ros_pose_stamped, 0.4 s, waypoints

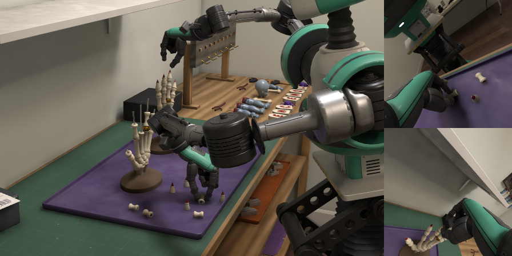R 458 -399 303, 27 -28 -92, 64 -66 39, 11, tips 15 29 124, 15 65 125, 6 44 74, -10 40 66, -21 39 60. L 373 -53 21, -1 0 -100, 99 -13 -1, 1, tips 15 -35 125, 16 -58 127, 6 -44 74, -10 -40 66, -21 -39 60. Base. Camera 489 1299 644, -6 -95 -31, -100 5 3
right_pose: {position: {x: 0.4580, y: -0.3987, z: 0.3026}, orientation: {x: 0.908, y: 0.369, z: 0.075, w: 0.184}}
right_gripper: {position: 0.0108}
right_thumb: {thumb_x: 0.0152, thumb_y: 0.0286, thumb_z: 0.1244}
right_index: {index_x: 0.0149, index_y: 0.0650, index_z: 0.1253}
right_middle: {middle_x: 0.0063, middle_y: 0.0438, middle_z: 0.0742}
right_ring: {ring_x: -0.0101, ring_y: 0.0401, ring_z: 0.0657}
right_little: {little_x: -0.0211, little_y: 0.0390, little_z: 0.0596}
left_pose: {position: {x: 0.3732, y: -0.0532, z: 0.0207}, orientation: {x: -0.752, y: -0.659, z: 0.004, w: 0.001}}
left_gripper: {position: 0.0011}
left_thumb: {thumb_x: 0.0150, thumb_y: -0.0351, thumb_z: 0.1250}
left_index: {index_x: 0.0156, index_y: -0.0584, index_z: 0.1266}
left_middle: {middle_x: 0.0064, middle_y: -0.0441, middle_z: 0.0742}
left_ring: {ring_x: -0.0100, ring_y: -0.0401, ring_z: 0.0659}
left_little: {little_x: -0.0211, little_y: -0.0386, little_z: 0.0596}
base: {forward: 0.0000, left: 0.0000, turn_left: 0.000}

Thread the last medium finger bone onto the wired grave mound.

right_pose: {position: {x: 0.4583, y: -0.3987, z: 0.3025}, orientation: {x: 0.908, y: 0.369, z: 0.075, w: 0.184}}
right_gripper: {position: 0.0105}
right_thumb: {thumb_x: 0.0153, thumb_y: 0.0282, thumb_z: 0.1244}
right_index: {index_x: 0.0148, index_y: 0.0648, index_z: 0.1253}
right_middle: {middle_x: 0.0062, middle_y: 0.0439, middle_z: 0.0744}
right_ring: {ring_x: -0.0102, ring_y: 0.0399, ring_z: 0.0653}
right_little: {little_x: -0.0207, little_y: 0.0391, little_z: 0.0596}
left_pose: {position: {x: 0.3735, y: -0.0524, z: 0.0194}, orientation: {x: -0.752, y: -0.660, z: 0.003, w: 0.000}}
left_gripper: {position: 0.0000}
left_thumb: {thumb_x: 0.0159, thumb_y: -0.0450, thumb_z: 0.1215}
left_index: {index_x: 0.0177, index_y: -0.0471, index_z: 0.1226}
left_middle: {middle_x: 0.0064, middle_y: -0.0441, middle_z: 0.0712}
left_ring: {ring_x: -0.0100, ring_y: -0.0400, ring_z: 0.0629}
left_little: {little_x: -0.0205, little_y: -0.0386, little_z: 0.0571}
base: {forward: 0.0000, left: 0.0000, turn_left: 0.001}
